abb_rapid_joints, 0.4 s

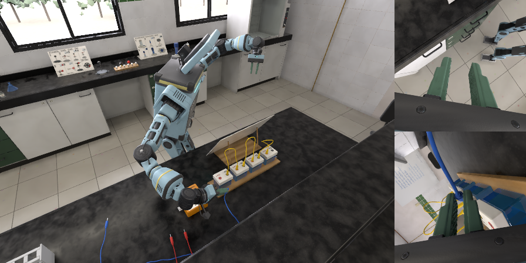R joints -23 69 35 75 144 -64 19, 392 -606 120, 72 59 -36, -45 0 -89, 10. L joints 142 52 -115 80 139 -89 -65, 483 292 363, -3 -49 -87, -100 5 0, 26. Torso joints 497. Base. Camera 416 -1178 956, -20 75 -63, 97 23 -3
T_ROB_R: MoveAbsJ [-23.3,69.0,34.7,75.1,144.4,-64.4,18.5], vmax, fine, tool0;
T_ROB_R: g_MoveTo 10.0;
T_ROB_L: MoveAbsJ [142.2,51.9,-115.1,80.3,139.2,-89.0,-65.3], vmax, fine, tool0;
T_ROB_L: g_MoveTo 25.9;
Set_torso [496.8];
Set_base [0.0,0.0,0.0];

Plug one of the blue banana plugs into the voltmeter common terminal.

T_ROB_R: MoveAbsJ [-31.5,55.7,53.9,87.5,129.3,-65.5,4.1], vmax, fine, tool0;
T_ROB_R: g_MoveTo 0.7;
T_ROB_L: MoveAbsJ [141.9,51.8,-115.2,80.2,139.2,-88.9,-65.4], vmax, fine, tool0;
Set_torso [497.9];
Set_base [0.1,0.0,0.0];
